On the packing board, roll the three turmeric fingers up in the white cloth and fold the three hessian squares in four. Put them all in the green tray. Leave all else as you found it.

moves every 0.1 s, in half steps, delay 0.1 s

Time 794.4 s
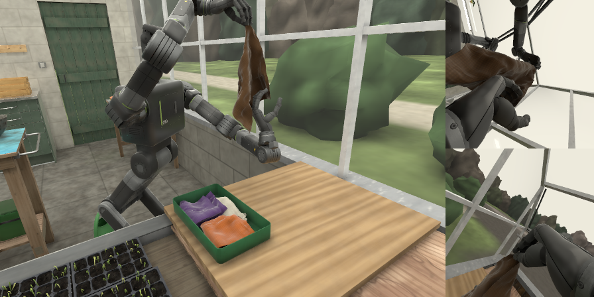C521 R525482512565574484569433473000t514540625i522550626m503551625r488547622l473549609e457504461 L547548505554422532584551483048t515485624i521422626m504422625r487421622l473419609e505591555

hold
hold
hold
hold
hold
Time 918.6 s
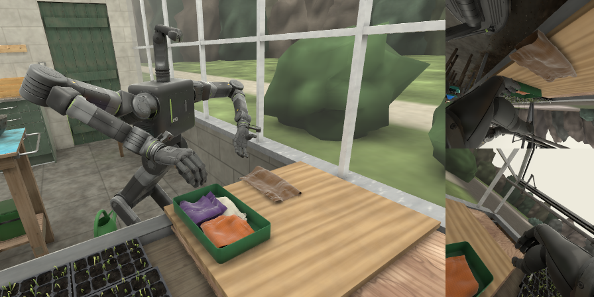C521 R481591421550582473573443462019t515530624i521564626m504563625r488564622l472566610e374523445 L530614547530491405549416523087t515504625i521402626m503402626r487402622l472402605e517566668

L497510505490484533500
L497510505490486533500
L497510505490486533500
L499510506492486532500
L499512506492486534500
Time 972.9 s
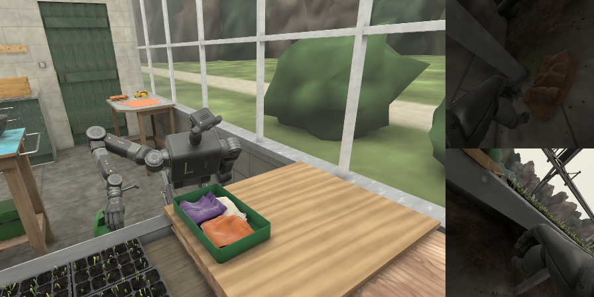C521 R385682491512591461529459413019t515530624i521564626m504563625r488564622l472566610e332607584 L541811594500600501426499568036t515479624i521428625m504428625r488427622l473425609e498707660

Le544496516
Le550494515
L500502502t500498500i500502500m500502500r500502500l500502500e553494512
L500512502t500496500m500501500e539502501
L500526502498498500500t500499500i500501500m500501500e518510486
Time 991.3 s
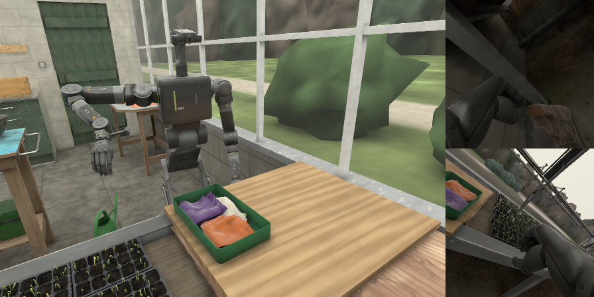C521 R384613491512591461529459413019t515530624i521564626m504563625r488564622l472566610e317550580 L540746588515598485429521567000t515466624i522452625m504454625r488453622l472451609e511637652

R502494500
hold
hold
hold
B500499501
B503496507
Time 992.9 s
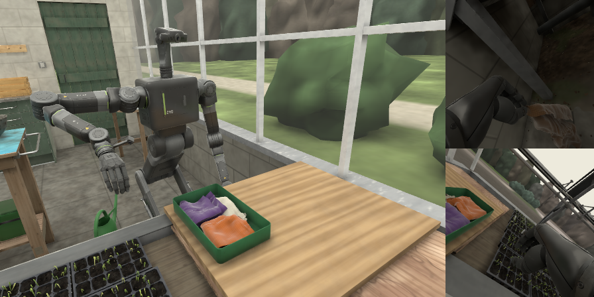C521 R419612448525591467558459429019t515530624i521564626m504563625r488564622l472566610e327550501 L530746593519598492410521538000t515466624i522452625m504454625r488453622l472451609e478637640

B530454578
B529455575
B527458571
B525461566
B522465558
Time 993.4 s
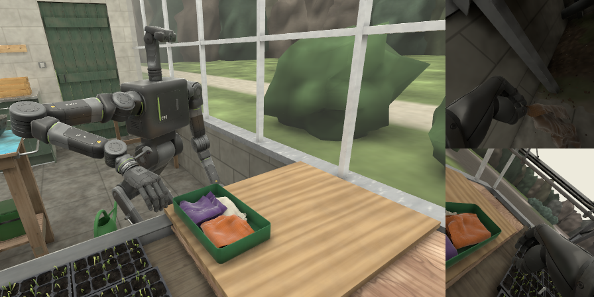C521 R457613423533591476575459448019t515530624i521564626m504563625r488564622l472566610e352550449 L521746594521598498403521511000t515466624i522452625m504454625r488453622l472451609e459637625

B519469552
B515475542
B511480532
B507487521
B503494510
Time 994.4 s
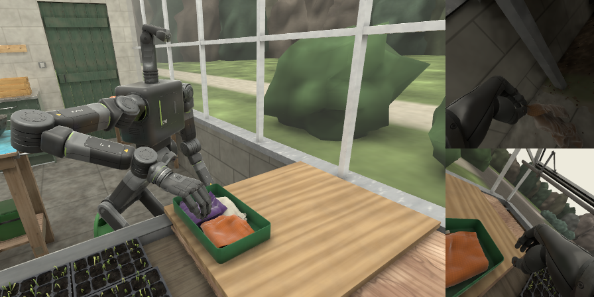C521 R482612414537591482583459463019t515530624i521564626m504563625r488564622l472566610e371550424 L516746594521598501402521494000t515466624i522452625m504454625r488453622l472451609e451637615

hold
hold
hold
hold
hold
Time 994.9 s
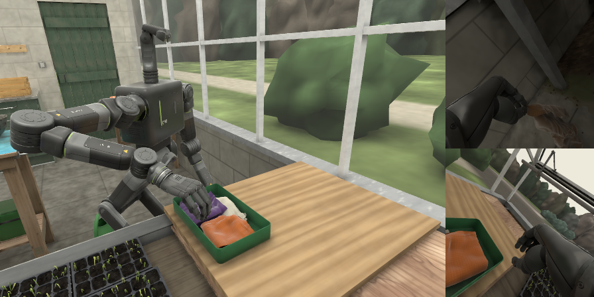C521 R482612414537591482583459463019t515530624i521564626m504563625r488564622l472566610e371550424 L516746594521598501402521494000t515466624i522452625m504454625r488453622l472451609e451637615

R502500500
Rm500501500r500501500l500501500
R504496501t500494500i500506500m500506500r500506500l500507500 L504490501
R505492503t500489500i500511500m500512500r500510500l501510500 L508474500500500498500
R507488505502502500500t500486500i500514500m500514500r500510500l501513500 L516454501499502496500
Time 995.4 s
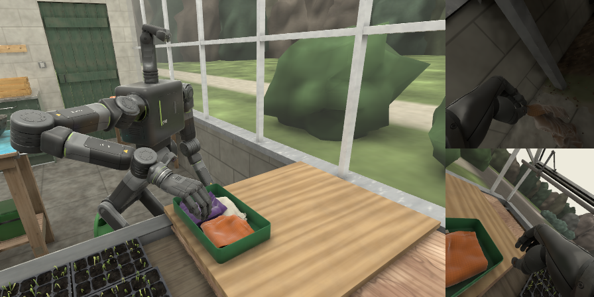C521 R482612414537591482583459462030t515525625i521569626m504569625r488569622l473572610e371550424 L517743594522598501403522494000t515466624i522452625m504454625r488453622l472451609e448637617

R509486504504502497500r500511500l500510499 L521438502499502496500
R511484506504502497500r500507500 L525426503501502494500
R511484506504502497500 L525426503501504494500
R513484506t500499500l500501500 L527424503501504494500
R513484506504502499500 L527426503501502494500
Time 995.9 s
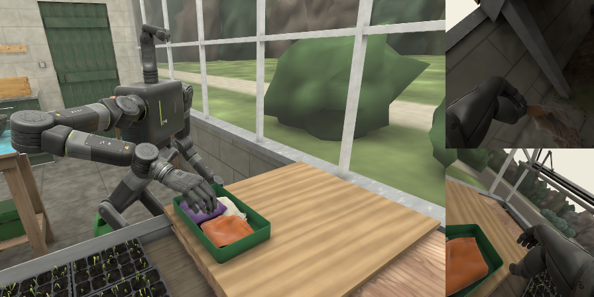C521 R485608415538591484582459460049t515515624i521579626m504579625r488580622l472582609e372550424 L523724594526596501404527496000t515466624i522452625m504454625r488453622l472451609e437634625

R511482506504502497500 L525426503501502494500
R511484506504500497500 L525428503499502494500
R511482506504500497500 L525428503499502494500e502484542
R511484506504502497500 L525428503501502494500e508484543
R511484506 L527428501501504494500
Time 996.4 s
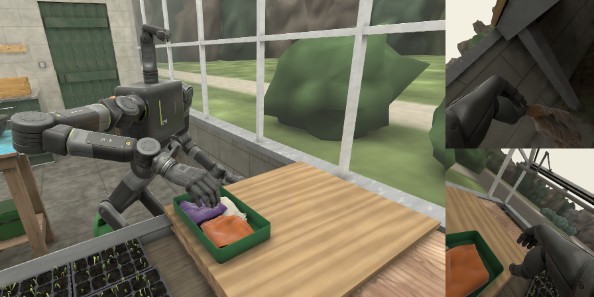C521 R487604416540591487580458457049t515514624i521579626m504579625r488580622l473582609e372551424 L530704595532595501405532498000t515466624i522452625m504454625r488453622l472451609e435630636

R512484508504502499500 L527426503499502494500
R514484508504502499500 L525428503499502494500
R513484506502502498500 L525428503501502494500
R513484506504502497500 L527426503501502494500e519482533
R514482508 L527426503499502494500e523480534
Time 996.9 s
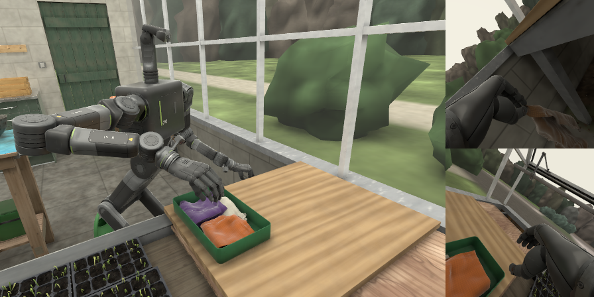C521 R490600418542590489579458454049t515514624i521579626m504579625r488580622l473582609e374552423 L537684596538593500407538500000t515466624i522452625m504454625r488453622l472451609e439625645

R514484509504502497500 L525428503499502494500e522482530
R514484509 L525428503501502494500e522482528
R516482509504502497500 L525426503501504494500
R518482509506504497500 L523426504499504494500
R520484510507504497500 L523426504499502494500
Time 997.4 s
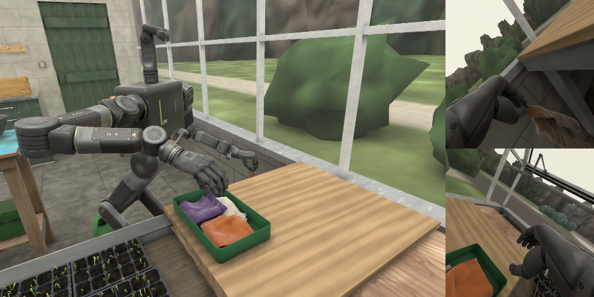C521 R494595421544589491576458451049t515514624i521579626m504579625r488580622l473582609e377554422 L543664596543590499410543503000t515466624i522452625m504454625r488453622l472451609e445620653

R520482510509504494500 L523426504498502492500
R520480510509504494500 L523426504500504492500e528478527
R521480512509504494500 L521426504501504494500e532474528
R523482514509504494500 L521426504499502494500e529474525
R523482514509506494500 L519426502498502492500e529474523
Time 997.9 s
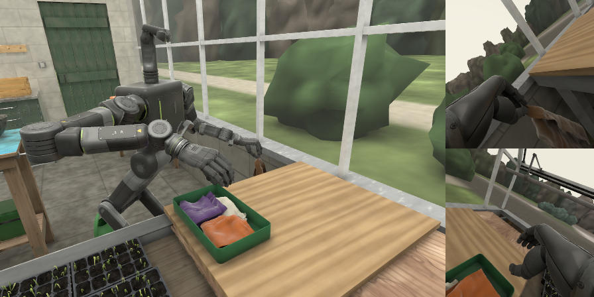C521 R499590424548588497572458445049t515514624i521579626m504579625r488580622l473582609e381557420 L549643597548587497413549505000t515466624i522452625m504454625r488453622l472451609e452614660

R523482514509506494500 L519426504500504492500e529472523
R523480514509504494500 L521426504499504494500e530472521
R523480514509504494500 L521426504499502494500e532472518
R523482516509504494500 L521426504500502492500e532470518
R525482515509504494500 L519424504500504492500
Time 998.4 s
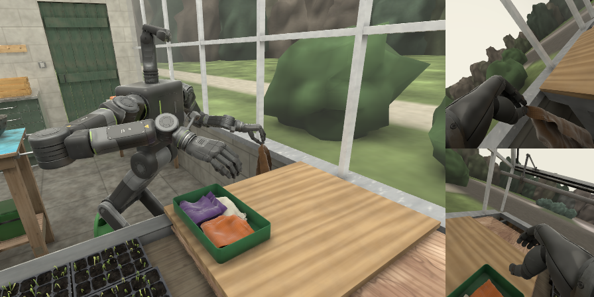C521 R505585428553585503567460438049t515514624i521579626m504579625r488580622l473582609e387561419 L554623598554584495417555507000t515466624i522452625m504454625r488453622l472451609e461606666

R523482516507506495500 L519426502499504494500
R521482516509506494500 L519426502499504494500
R522482518509504494500 L518424500498504492500
R522484518509504494500 L514424499498502492500e533462514
R522484518509504494500 L512424500501502494500
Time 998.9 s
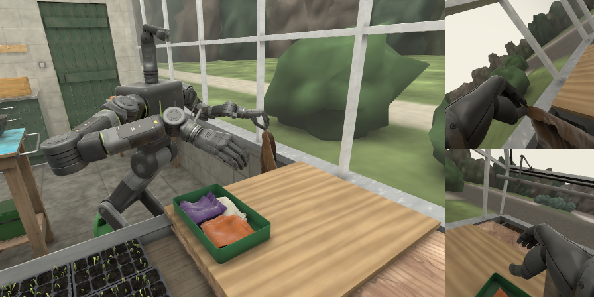C521 R511580433558581507562462431049t515514624i521579626m504579625r488580622l473582609e395565418 L559602599560580493421560509000t515466624i522452625m504454625r488453622l472451609e469596670

R523484522509506494500 L511424496501502494500
R523482524511506492500 L511422494499502496500
R523482526513506491500 L507424493500502498500
R523482526513506491500 L504420491499502496500e538444507
R524484528511506492500 L504422489
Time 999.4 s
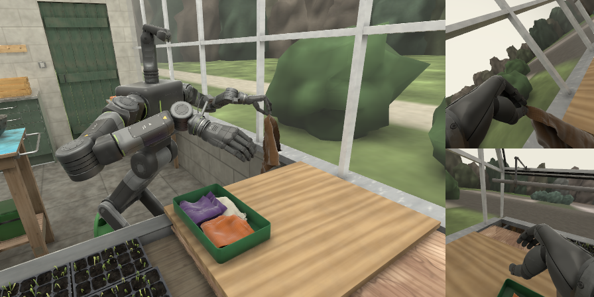C521 R517575440564576512555465424049t515514624i521579626m504579625r488580622l473582609e405570418 L561581597562578491423563511000t515466624i522452625m504454625r488453622l472451609e480584672

R522484530511506492500 L502422489500502498500
R520486531513506491500 L502424487500502498500
R520486531513506493500 L502422487499502496500
R520484531511506494500e544506506 L502422487
R521484533511506492500 L501422485499500496500
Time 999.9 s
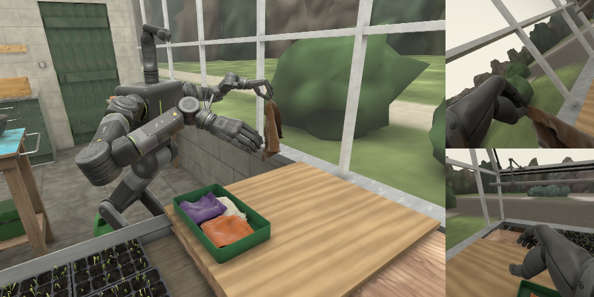C521 R523571448570570516548471418049t515514624i521579626m504579625r488580622l473582609e416574419 L562561594564576491425565511000t515466624i522452625m504454625r488453622l472451609e490571671

R519486535513506491500 L502422479499502496500
R519486537515506491500 L503424473499502496500
R518486539513508491500 L503426465499502496500
R516488538511508492500 L504432456
R513488536511506492500 L504440448
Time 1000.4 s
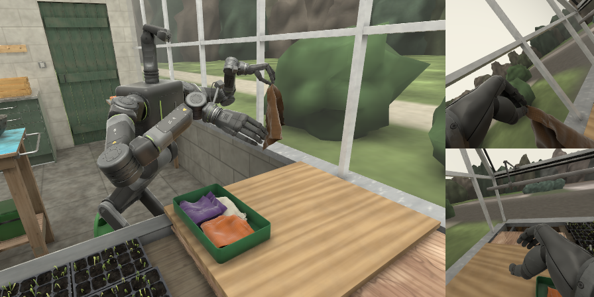C521 R529567459577561519541477412049t515514624i521579626m504579625r488580622l473582609e429578423 L563541586566575489426566512000t515466624i522452625m504454625r488453622l472451609e509572654

R511488535511504494500 L505446442
R507488533511504494500 L506452436
R507488533509504492500 L505458432
R507490533509504494500 L507464429
R505490536509506494500e536502517 L507466429
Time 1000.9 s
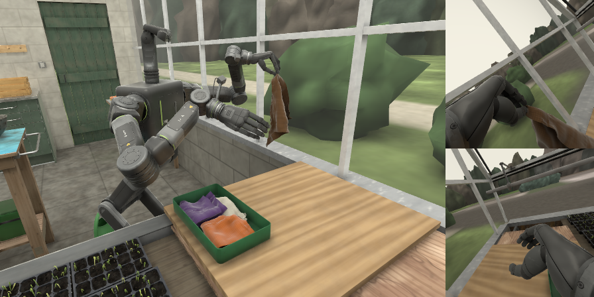C521 R532565468581555522536484408049t515514624i521579626m504579625r488580622l473582609e439581428 L566529568566575489426566512000t515466624i522452625m504454625r488453622l472451609e524565631

R505490536509506494500 L507468431
R505490536509504494500 L505468432
R505490536509504494500 L505468432
R503490536509504492500 L507466429
R503490536509504494500 L507468429
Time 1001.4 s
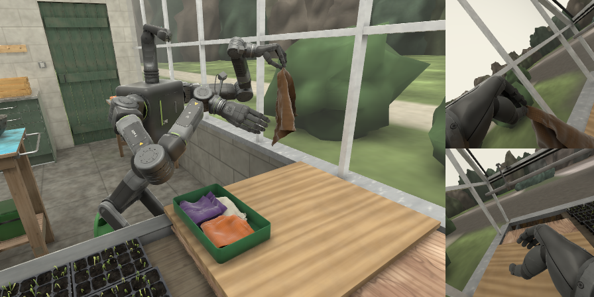C521 R534562478585548522530490405049t515514624i521579626m504579625r488580622l473582609e449582434 L568521549566575490426566512000t515466624i522452625m504454625r488453622l472451609e529557612

R505492536509504494500 L507468429e503462442
R505490538509504494500 L507466429e500464439
R505490538509506494500 L507466431e498468435
R505490536509506494500e534500528 L507468429e494468438
R505490536509504494500e528496527 L507466429
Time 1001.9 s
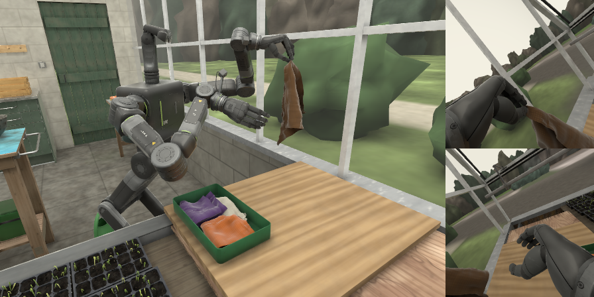C521 R536560488588541522526497403049t515514624i521579626m504579625r488580622l473582609e459584442 L571513529565575490426566512000t515466624i522452625m504454625r488453622l472451609e529547594

R502492530505504495500 L503472444
R500496522503502495500 L501482461
R501494514504500497500 L500488482
hold
hold
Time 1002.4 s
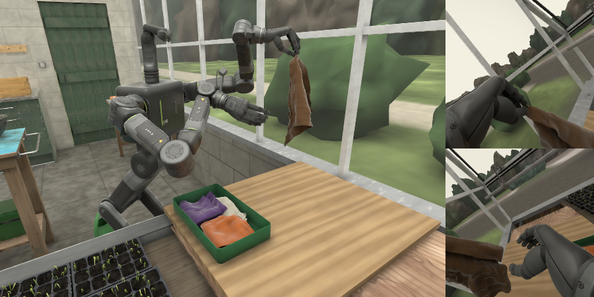C521 R536559493590538522524500403049t515514624i521579626m504579625r488580622l473582609e462584447 L572509520566575490426567512000t515466624i522452625m504454625r488453622l472451609e527542586

hold
hold
hold
R496498499
R493498497 L496496503
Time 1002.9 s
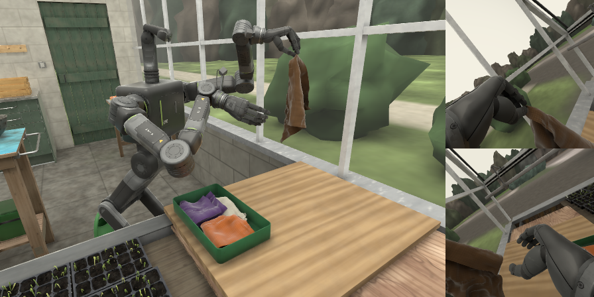C521 R536559492590538522524500403049t515514624i521579626m504579625r488580622l473582609e462584446 L572509520566574489427567512000t515466624i522452625m504454625r488453622l472451609e527542586

hold
hold
hold
hold
hold
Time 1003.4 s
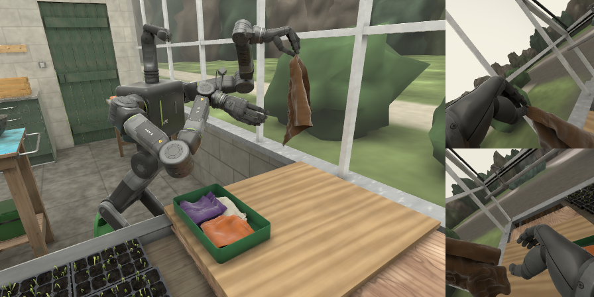C521 R536559492590538522524500403049t515514624i521579626m504579625r488580622l473582609e462584446 L572509520566574489427567512000t515466624i522452625m504454625r488453622l472451609e527542587

hold
hold
hold
hold
hold
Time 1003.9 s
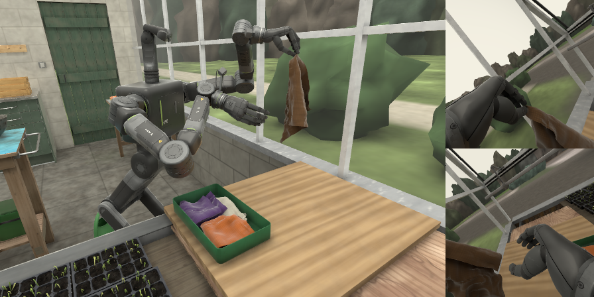C521 R536559492590538522524500403049t515514624i521579626m504579625r488580622l473582609e462584446 L572509520566574489427567512000t515466624i522452625m504454625r488453622l472451609e527542587

hold
hold
hold
hold
hold
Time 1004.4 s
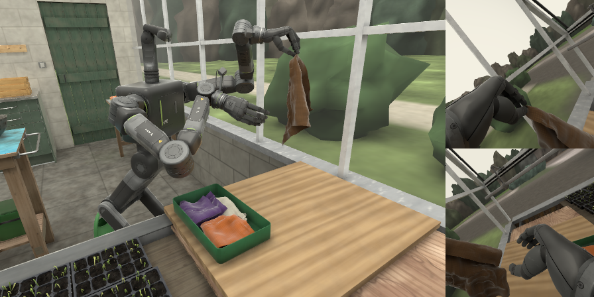C521 R536559492590538522524500403049t515514624i521579626m504579625r488580622l473582609e462584446 L572509520566574489427567512000t515466624i522452625m504454625r488453622l472451609e527542587

hold
hold
hold
hold
hold
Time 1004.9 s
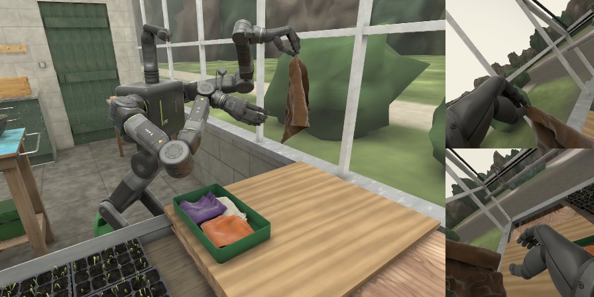C521 R536559492590538522524500403049t515514624i521579626m504579625r488580622l473582609e462584446 L572509520566574489426567512000t515466624i522452625m504454625r488453622l472451609e527542587

hold
hold
hold
hold
hold
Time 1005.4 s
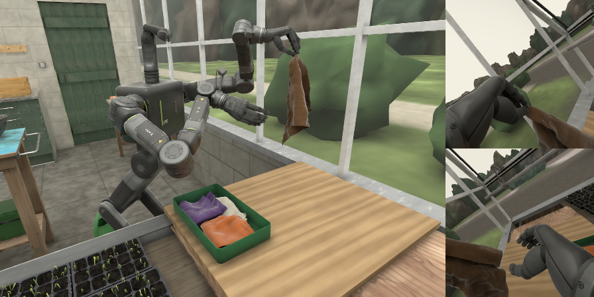C521 R536559492590538522524500403049t515514624i521579626m504579625r488580622l473582609e462584446 L572509520566574489427567512000t515466624i522452625m504454625r488453622l472451609e527542587

hold
hold
hold
hold
hold
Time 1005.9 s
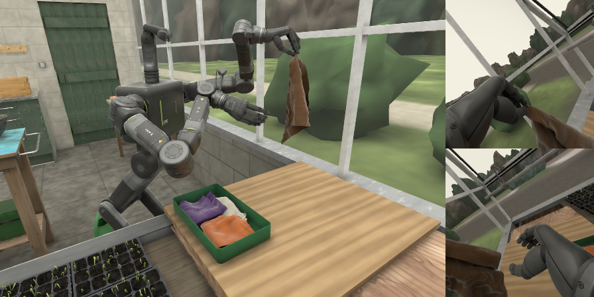C521 R536559492590538522524500403049t515514624i521579626m504579625r488580622l473582609e462584446 L572509520566574489427567512000t515466624i522452625m504454625r488453622l472451609e527542587

hold
hold
hold
hold
hold
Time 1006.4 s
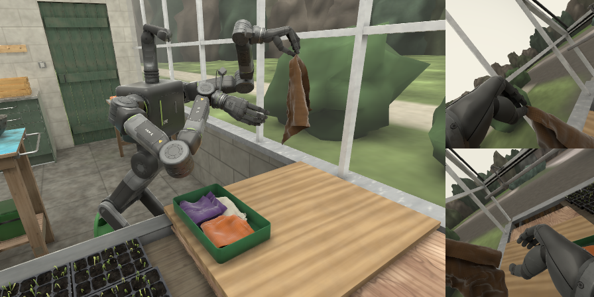C521 R536559492590538522524500403049t515514624i521579626m504579625r488580622l473582609e462584446 L572509520566574489427567512000t515466624i522452625m504454625r488453622l472451609e527542587

hold
hold
hold
hold
hold
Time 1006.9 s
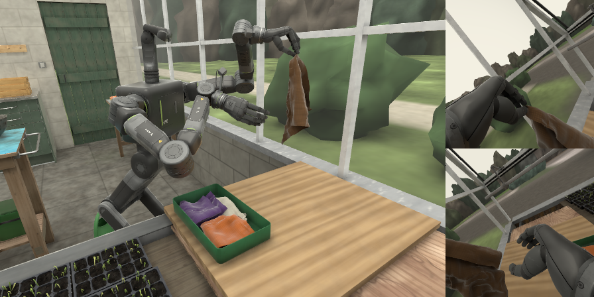C521 R536559492590538522524500403049t515514624i521579626m504579625r488580622l473582609e462584446 L572509520566574489427567512000t515466624i522452625m504454625r488453622l472451609e527542587

hold
hold
hold
hold
hold
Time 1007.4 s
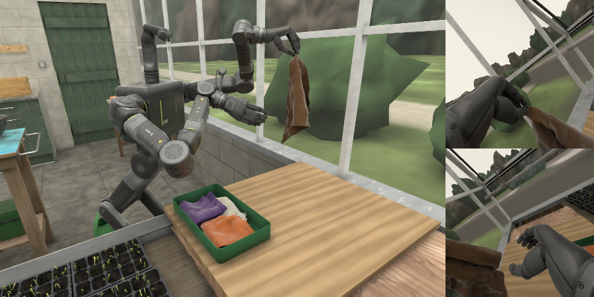C521 R536559492590538522524500403049t515514624i521579626m504579625r488580622l473582609e462584446 L572509520566574489426567512000t515466624i522452625m504454625r488453622l472451609e527542587

hold
hold
hold
hold
R503500504500502500500t500502500i500498500m500498500r500498500l500498500 L496498501500498500500
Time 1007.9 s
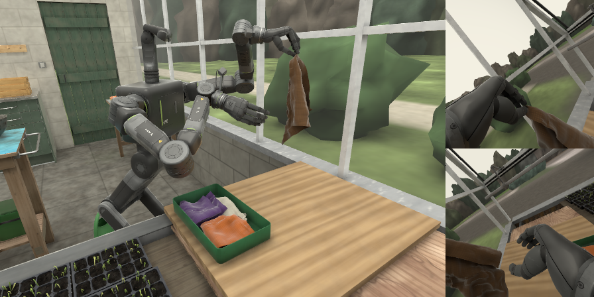C521 R536559492590538522524500403049t515514624i521579626m504579625r488580622l473582609e462584446 L572509520566574489426567512000t515466624i522452625m504454625r488453622l472451609e527542587

R507502507500504498500t500503500m500499500r500496500l500496500 L496498503500496500500
R512504508500506498500t501508499i500496499m500498499 L496498503500492500500
R516508509500508498500t500501500i500499500m500499500 L496498503500490500500
R518508511499508496500t500504500i500497500m500498500 L494496503500490498500
R518508511499508496500t500499500i500499500 L494496503500488498500
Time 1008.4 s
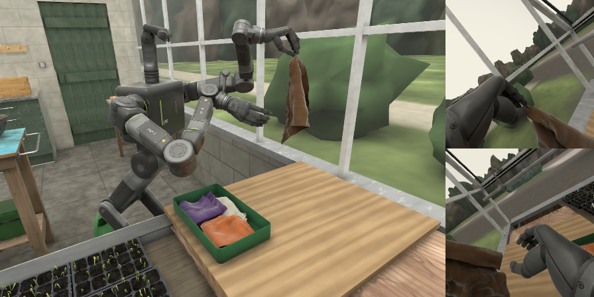C521 R540561494592536517518500402042t515519624i521576625m504577625r488576622l472578609e465585450 L572509521567574494426567507000t515466624i522452625m504454625r488453622l472451609e526541585

R518508511500508498500t500499500 L496498503500488500500
R518508511500508498500i500501500 L496498503500488500500
R518506511501508496500 L494498503500490500500
R516506509501508496500 L494498503500490500500
R516508509500508498500e513496516 L496496503500488500500
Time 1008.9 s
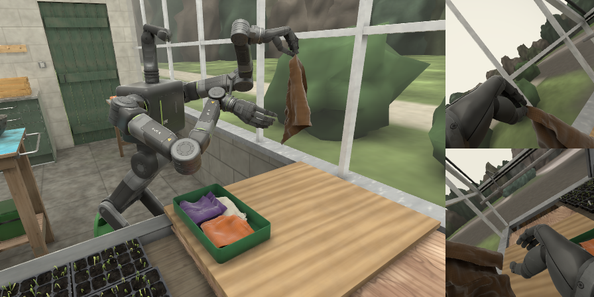C521 R545563496594533510511500401042t515519624i521575625m504576625r488576622l472578609e469586456 L571509522567574501426567499000t515466624i522452625m504454625r488453622l472451609e525539582

R518508511500508498500 L496496503500488500500
R518506511500508498500 L496498503500490500500
R518508509500508498500 L496498503500490500500
R518508509499508496500 L496498503500490500500
R518508511501508496500 L496498503500488500500
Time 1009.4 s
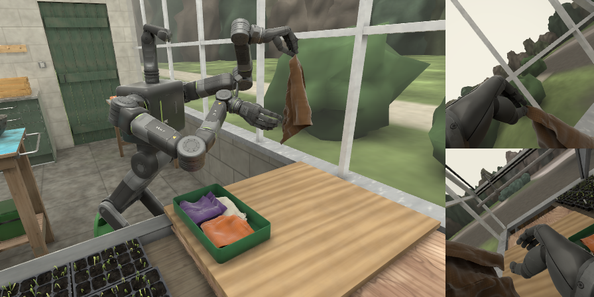C521 R551566498595531503503499400042t515518624i521575625m504576625r488576622l472578609e472585461 L571509522566574508426567491000t515466624i522452625m504454625r488453622l472451609e524537579

R516508511502508498500 L496498503500488500500
R516508509500508498500 L494496501500490500500
R518508509500508498500 L494496503500490498500
R518506511499508496500 L496498503500488498500
R518506511499508496500 L496498503500488500500
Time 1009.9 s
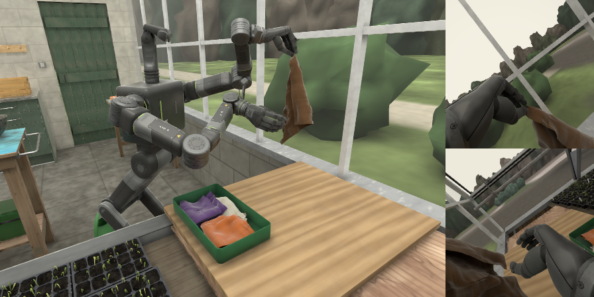C521 R557568501596529495495499400042t515518624i521575625m504576625r488576622l472578609e475586468 L571509523565574515428567483000t515466624i522452625m504454625r488453622l472451609e523536576

R516506509502508498500 L496498501500490500500
R513506506502506498500 L496498501500492500500e494478503
R507502505500504498500 Le495466517
R502500502e505494503 L497496505500498500500
hold
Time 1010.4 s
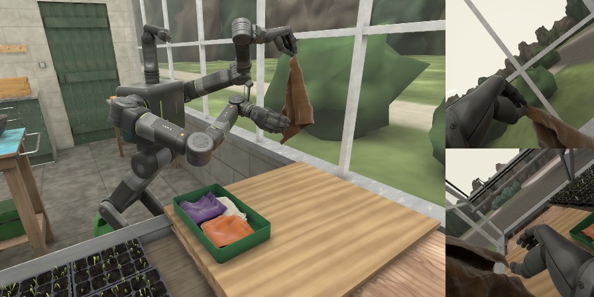C521 R560570502596527491490500400042t515518624i521575625m504576625r488576622l472578609e477586472 L570509524564574519429567479000t515466624i522452625m504454625r488453622l472451609e521531577

hold
L498498498
hold
hold
hold
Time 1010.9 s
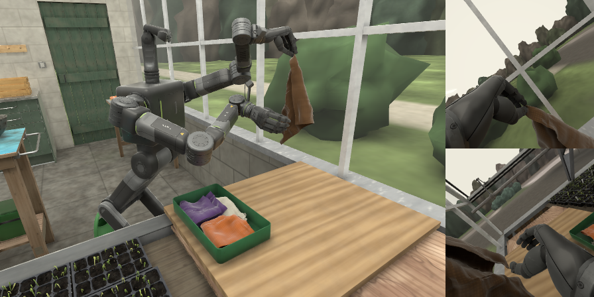C521 R560570502596527491490500400042t515518624i521575625m504576625r488576622l472578609e477585472 L571509524564574519429567479000t515466624i522452625m504454625r488453622l472451609e521530577

hold
hold
hold
R501496504
R505496505
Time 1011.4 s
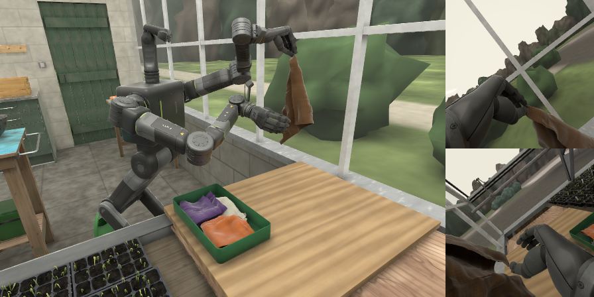C521 R561570502596528491490500400042t515518624i521575625m504576625r488576622l472578609e477585472 L570509524564574519429567479000t515466624i522452625m504454625r488453622l472451609e521530577

R511496506
R514496508
R516496509
R516496509
R516496507e508486509
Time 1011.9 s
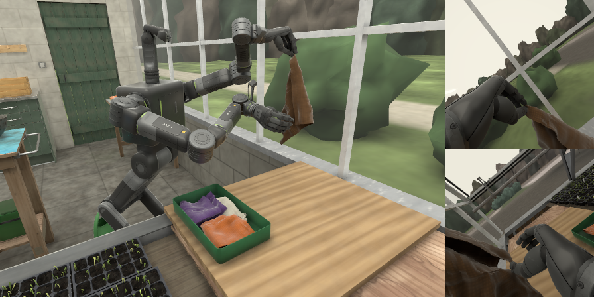C521 R565570504596528491490500400042t515518624i521575625m504576625r488576622l472578609e479584475 L571509524564574519429567479000t515466624i522452625m504454625r488453622l472451609e521530576

R515496505502500500500e509480504
R517496503e509480504
R516496501e507482503
R516498497e504482501
R515498495e504482497
